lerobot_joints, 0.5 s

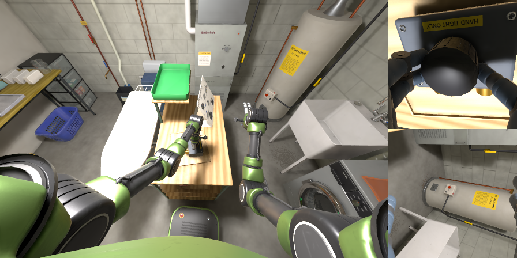R joints 3 17 103 -2 -98 -3, 705 -260 337, 87 -5 -48, 48 4 87, 126, tips 0 -75 146, 12 74 147, -12 74 147. L joints -18 33 48 8 -110 18, 598 51 103, 19 1 -98, -98 2 -19, 50, tips 0 33 145, 12 -34 146, -12 -33 146. Torso joints 827. Base. Camera 108 6 973, 58 6 -81, 11 -99 0
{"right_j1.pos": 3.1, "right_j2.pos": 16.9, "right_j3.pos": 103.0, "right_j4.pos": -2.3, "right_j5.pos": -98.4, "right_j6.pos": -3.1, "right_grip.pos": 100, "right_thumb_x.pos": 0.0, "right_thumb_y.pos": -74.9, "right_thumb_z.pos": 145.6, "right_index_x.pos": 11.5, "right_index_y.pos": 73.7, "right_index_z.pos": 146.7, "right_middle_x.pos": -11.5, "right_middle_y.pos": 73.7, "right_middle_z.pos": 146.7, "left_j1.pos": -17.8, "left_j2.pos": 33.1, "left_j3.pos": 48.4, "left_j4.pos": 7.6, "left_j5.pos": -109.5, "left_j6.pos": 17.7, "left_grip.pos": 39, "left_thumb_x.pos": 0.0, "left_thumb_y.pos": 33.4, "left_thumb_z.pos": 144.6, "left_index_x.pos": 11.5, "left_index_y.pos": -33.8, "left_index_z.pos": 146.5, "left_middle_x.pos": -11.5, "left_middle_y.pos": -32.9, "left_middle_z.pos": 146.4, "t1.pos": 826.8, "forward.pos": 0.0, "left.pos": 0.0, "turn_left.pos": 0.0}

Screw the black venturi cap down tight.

{"right_j1.pos": 3.1, "right_j2.pos": 16.8, "right_j3.pos": 103.0, "right_j4.pos": -2.3, "right_j5.pos": -98.4, "right_j6.pos": -3.2, "right_grip.pos": 100, "right_thumb_x.pos": 0.0, "right_thumb_y.pos": -74.8, "right_thumb_z.pos": 145.6, "right_index_x.pos": 11.5, "right_index_y.pos": 73.6, "right_index_z.pos": 146.8, "right_middle_x.pos": -11.5, "right_middle_y.pos": 73.6, "right_middle_z.pos": 146.8, "left_j1.pos": -20.8, "left_j2.pos": 30.0, "left_j3.pos": 53.5, "left_j4.pos": -23.2, "left_j5.pos": -101.8, "left_j6.pos": -49.4, "left_grip.pos": 28, "left_thumb_x.pos": 0.0, "left_thumb_y.pos": 6.2, "left_thumb_z.pos": 135.8, "left_index_x.pos": 11.5, "left_index_y.pos": -11.8, "left_index_z.pos": 140.6, "left_middle_x.pos": -11.5, "left_middle_y.pos": -10.8, "left_middle_z.pos": 140.5, "t1.pos": 826.8, "forward.pos": 0.0, "left.pos": 0.0, "turn_left.pos": 0.0}
